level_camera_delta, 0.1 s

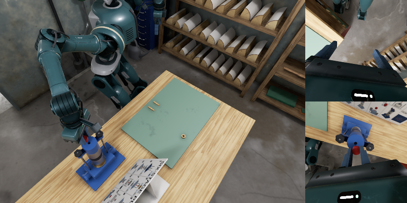R -238 646 319, 0 100 0, -15 0 -99, 23. L 49 664 1099, 0 100 0, 16 0 99, 110. Base. Camera 937, 2 79 61, 100 -2 0

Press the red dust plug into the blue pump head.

R509510498500500500477 L500500500 B500500500
